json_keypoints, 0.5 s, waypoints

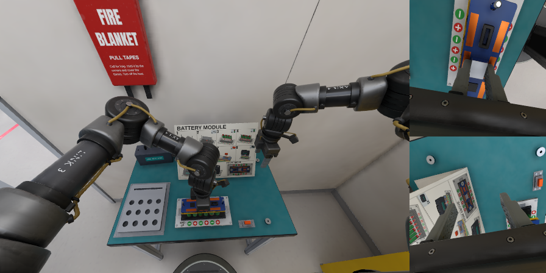R 510 -260 195, 0 0 -100, -100 -2 0, 70. L 364 -2 85, 0 0 -100, -100 -2 0, 23. Base. Head -2 45. Camera 132 -3 708, 71 -2 -70, -3 -100 0
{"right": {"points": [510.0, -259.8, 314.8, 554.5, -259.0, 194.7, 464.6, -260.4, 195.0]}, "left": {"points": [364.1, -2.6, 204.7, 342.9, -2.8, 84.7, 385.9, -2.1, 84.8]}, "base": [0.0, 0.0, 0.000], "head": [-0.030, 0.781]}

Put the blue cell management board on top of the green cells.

{"right": {"points": [443.2, -237.5, 270.7, 466.8, -236.8, 150.9, 420.7, -238.1, 150.6]}, "left": {"points": [370.7, 3.8, 230.9, 323.9, 3.2, 110.8, 417.9, 4.7, 111.0]}}
